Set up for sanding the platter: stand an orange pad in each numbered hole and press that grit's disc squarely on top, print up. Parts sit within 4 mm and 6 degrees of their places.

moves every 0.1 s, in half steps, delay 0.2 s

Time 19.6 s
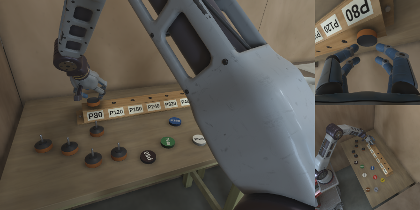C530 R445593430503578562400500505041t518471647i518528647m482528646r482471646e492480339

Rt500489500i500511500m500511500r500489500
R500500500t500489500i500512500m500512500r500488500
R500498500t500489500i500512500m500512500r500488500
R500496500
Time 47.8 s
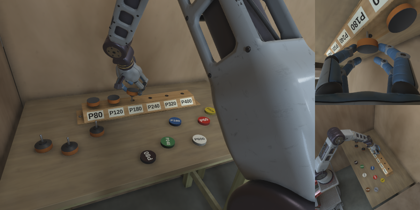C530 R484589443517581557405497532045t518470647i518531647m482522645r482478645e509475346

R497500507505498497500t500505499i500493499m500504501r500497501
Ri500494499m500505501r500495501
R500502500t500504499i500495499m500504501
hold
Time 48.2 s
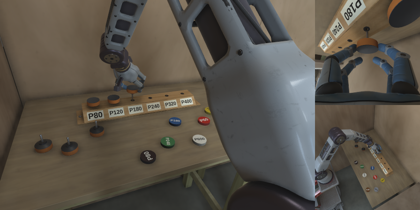C530 R483589445519576562405500530045t518470647i518531647m482522645r482478645e507476347

Rt500505499i500493499m500499500r500500501
Rt500507498i500490498m500497499r500503499
Rt500508499i500488498m500495499r500505499
Ri500489498r500504499
R499500498499500498500t500507499i500490498m500499500r500501500
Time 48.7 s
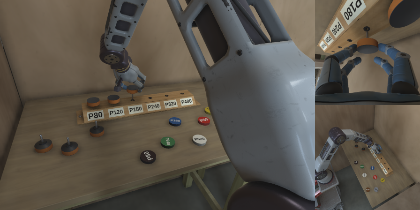C530 R483589445520576562405500530045t518470647i518531647m482523645r482478645e507476347

R500502497496500498500t500506498i500492498m500502500r500498500
R500506497t500505499i500493499m500504501r500497501
R502508499t500504499i500494499m500504501r500496501
R500510500t500503499i500494499m500503501
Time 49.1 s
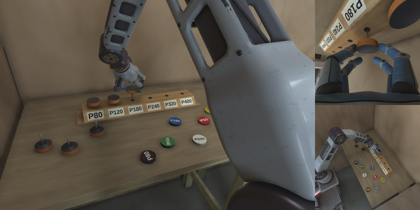C530 R484590445520577561405501530045t518470647i518531647m482523645r482478645e507477347

R500510500
R500510500t500505499i500493499
R500508500t500507499i500490498m500497499r500503499
Rt500508499i500488498m500495499r500505499
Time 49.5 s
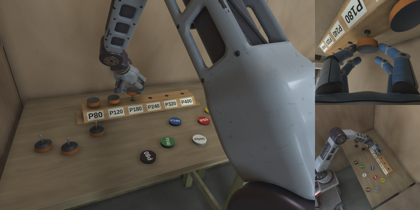C530 R484592445520577561405501530046t518470647i518531647m482525646r482475646e506478348

R500502500
Rt500507499i500490498m500498500r500502500
Rt500506498i500492498m500502500r500498500
Rt500505499i500493499m500504501r500496501
Rt500504499i500494499m500504501r500496501
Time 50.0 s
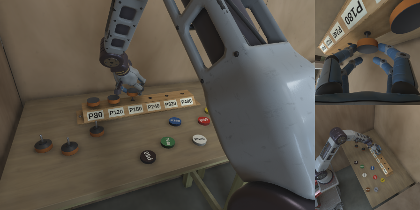C530 R484593445520577561405501530045t518470647i518531647m482521645r482479645e506478348

R500502500t500503499i500495499m500504501r500496501
R500508500
R500516500t500504499i500494499m500501500r500499500
R500520500t500507499i500490498m500496499r500503499
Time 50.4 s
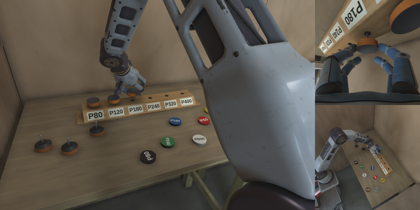C530 R484593445520577561405501530046t518470647i518531647m482526646r482475646e506478348

R500522500t500509498i500487497m500493498r500507498
R500518500
R500512500t500508498i500488497m500497499r500503499
R500506500t500506499i500491498m500501500r500499500
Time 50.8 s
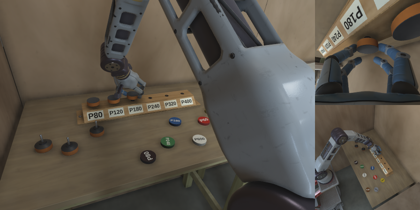C530 R484597445520577561405501530045t518470647i518531647m482521645r482480645e505481350

Rt500505499i500492499m500504501r500496501
Rt500504499i500494499m500505501r500495501
hold
hold
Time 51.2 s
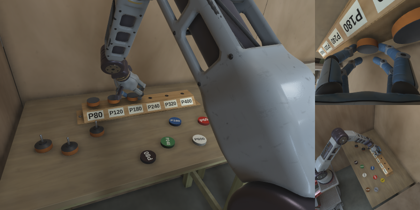C530 R484598445520577561405501530045t518470647i518531647m482523645r482477645e505481350

R500502500m500499500r500501500
Rt500501500i500498500m500499500r500501500
Rt500499500i500501500
Rm500501500r500499500
Rt500499500i500501500m500502500r500498500
R500500500t500499500i500501500
R500496500t500497500i500503500m500504500r500496500
R500492500t500494500i500506500m500509501r500491501
R500480500t500491500i500509500m500513501r500486501
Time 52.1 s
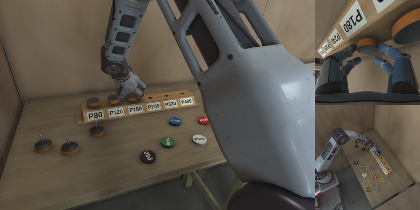C530 R484598445520577561405501530049t518468647i518533647m482525645r482475645e505481350

R498464497499494496500t500490500i500511500m500515501r500485501
R494446477498470477500t500489500i500511500m500515501r500486501
R490438458496442456500t500491500i500509500m500512500r500489500
R486444446495426442500t500495500i500505500
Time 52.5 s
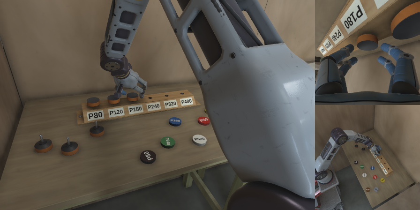C530 R483593444520576561404504527070t518457647i518543647m482539647r482460647e506477346

R485462447496422436500i500501500
R483480448497424433500r500498500
R484488450497426431500
R481496452499428430500
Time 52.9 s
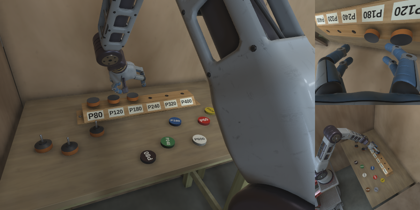C530 R480583434516571569412542477082t518451647i518549647m482549647r482452647e507468336

R478502452501428428500
R475506454501430426500
R474506453503434424500
R469508453504436423500
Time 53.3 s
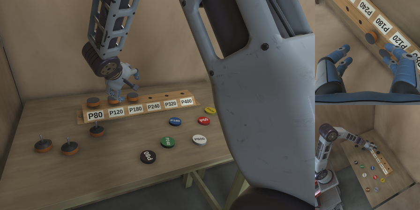C530 R476582424512564576465575443082t518451647i518549647m482549647r482451647e505466331

R468510454506436422500
R465514454505440420500
R464516452506442419500
R460520450508444418500
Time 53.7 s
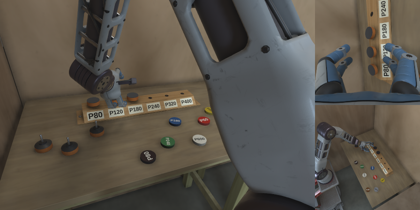C530 R470584415508555583535576446082t518451647i518549647m482549647r482451647e499468328

R460526450510446417500
R458534451509450420500
R462540453509456423500
R469540460509464437500
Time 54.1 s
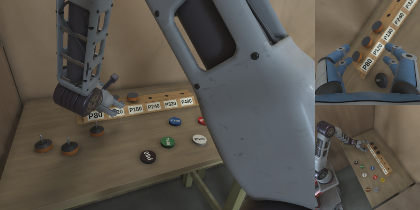C530 R461588405504547588587542474082t518451647i518549647m482549647r482451647e489473325

R476538470508474453500
R486526483505484472500
R491516491502494486500
hold
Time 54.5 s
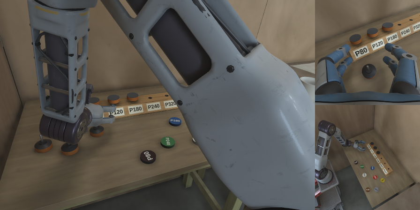C530 R455596397500541591600502499082t518451647i518549647m482549647r482451647e480480324

hold
hold
hold
R501524494t500502500m500498500r500501500
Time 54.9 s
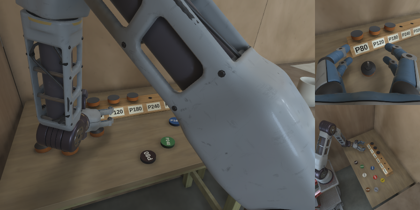C530 R455597397501540592600500499082t518451647i518549647m482549647r482451647e479481324

R500548490t500506500i500496500m500495500r500505500
R500560490t500509500i500493500m500491500r500508500
R501552494t500510500i500490500m500489500r500511500
R500538497t500508500i500489500m500489500r500512500
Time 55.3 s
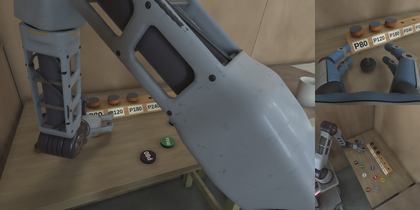C530 R455604396501540592600500499074t518456647i518546647m482545647r482455647e474486326

R500522500t500508500i500489500m500488500r500512500
R500508500t500509500i500488500m500494500r500506500
Rt500505500i500495500m500495500r500505500
Rm500499500r500501500
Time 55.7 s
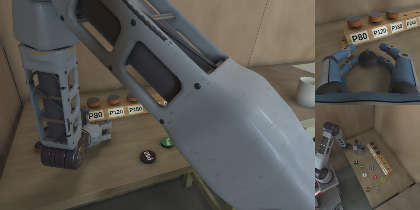C530 R455610395501540592600500499050t518467647i518533647m482532647r482468647e472491327

Rt500502499i500496499m500494499r500506499
Rt500506498i500490497m500489497r500512497
R500496500t500509497i500486496m500485496r500516496
R500480500498500504500
R506464501496506512500t500503499i500495499r500514497
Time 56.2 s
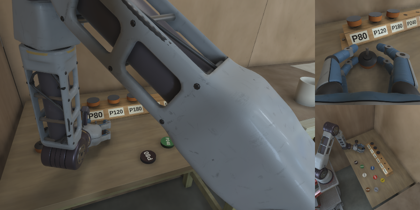C530 R455610395501540592600500499035t518473646i518525645m482530646r482469646e472491327

R518458502493524539500t500494502i500509503m500497500r500503500
R531466502490542566500
R537476503488552580500m500496501r500504500
R537488503487556583500r500505500
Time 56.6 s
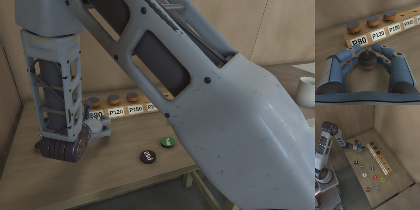C530 R458603395503544590598518488031t518475645i518522645m482531646r482469647e478482325

R536496502491560580500m500494500r500506500
R535500497492562579500i500501500
R531504495494564578500m500493499r500507499
R529506496496568577500
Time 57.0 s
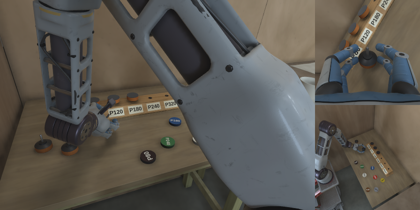C530 R465601396510554584561563452039t518472646i518527647m482531648r482469647e484476325

R524508495499570574500m500492498r500508498
R524508495499572572500
R521510495501574570500m500491498r500508498
R518508494504578568500r500509498
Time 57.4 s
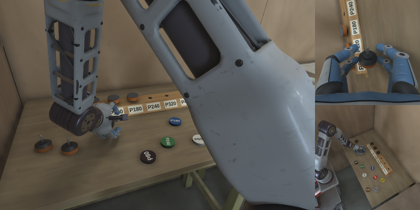C530 R471603394517563576493577437040t518472646i518528647m482531648r482470647e488474326

R514506495505580565500m500490498
R513506498506580564500m500490497
R513506501508582560500m500489497r500510497
R510506500509584557500m500489497
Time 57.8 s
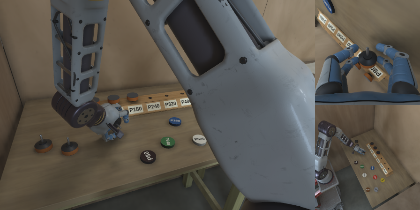C530 R475604393524571566430560461040t518472646i518528647m482531647r482470647e490473327

R510506503512586555500m500489497r500511497
R507506507513588552500m500488497
R509510509514586547500r500512497
R507512510515578541500m500488497
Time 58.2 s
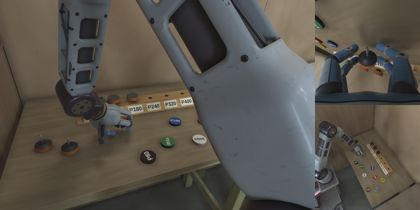C530 R477606393531578555405526517040t518472646i518528647m482530647r482469647e492473330

R505518507510552527500m500487497r500513497
R502520503504526512500
R501514502r500514497
R500506500m500486497
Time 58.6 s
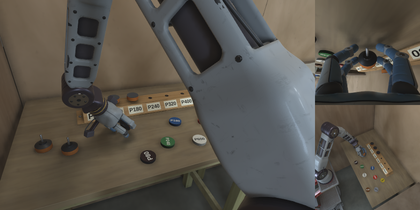C530 R478609395535582546420500560040t518472646i518528647m482530647r482470647e492476333

hold
Rm500485497r500515497
hold
Rr500516497
Rt500497501i500503500m500487497r500513497
R500502500t500494500i500508500m500491497r500509497
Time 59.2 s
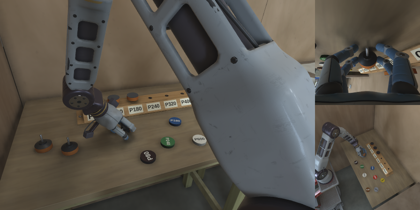C530 R478610395535582545421500561040t518472646i518528646m482530647r482470647e491476333

R500504500t500491500i500513500m500496498r500504498
Rt500490500i500517500m500501499r500500498
R500504500i500517500m500503499r500498499
Ri500515500m500504499r500497499
Ri500511500m500505500r500495500
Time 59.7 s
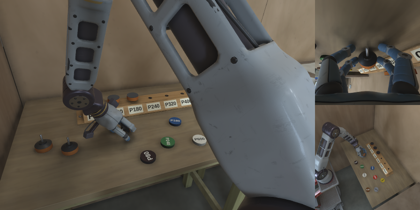C530 R478610395535582545421500561060t518462647i518538646m482532646r482469646e491476333

R501502502t501498500m500507501r500493501
R501500502498500501500i500504500m500506501r500493501
R505500504490500507500t501498500i500501501r500495501
R507500507479500515500i500496501
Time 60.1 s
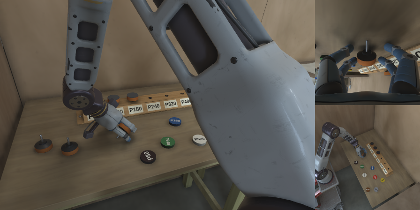C530 R478610395535582545421500561074t518460646i518549646m482539646r482462646e491476333

R511498512469500525500t500498500i500492501m500501500
R512498514464500528500t499500500i500491500
R512498516462500529500i500494500
R509498516462500529500t500501500
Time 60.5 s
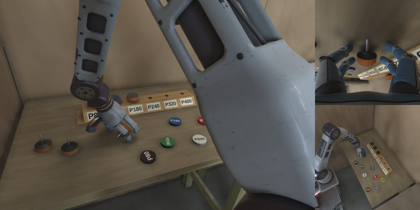C530 R480610396524592531421500561071t519458646i518545647m482540646r482459647e500473337

R510500515462500529500
R509502513460500531500
R508502514460500531500
R506500513462498532500
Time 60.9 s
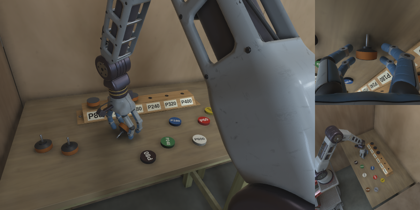C530 R482610398505600506421501561066t519459646i518541647m482540646r482459647e510474345

R505502511466498529500
R506502508472500522500
R503502505482500513500
R502500503490500507500
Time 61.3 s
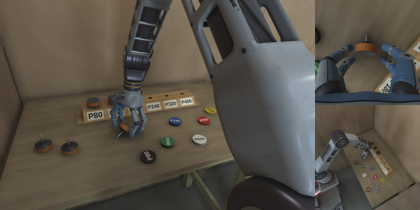C530 R483611400486597482421500561066t519459646i518541647m482540646r482459647e517479354

hold
R500500500
hold
hold
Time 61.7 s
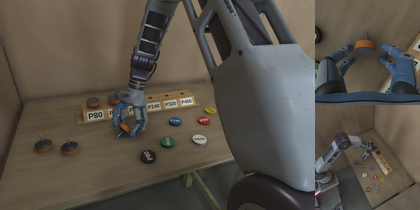C530 R483611400481595475421500561066t519459646i518541647m482540646r482459647e518480356

R506500498500510500500t500502500i500498500m500498500r500502500
R512498499500518500500t500505500i500495500m500495500r500505500
R512498499t500508500i500491500m500491500r500509500
Rt500510500i500489500m500489500r500511500
Rt500502500i500496500m500496500r500504500
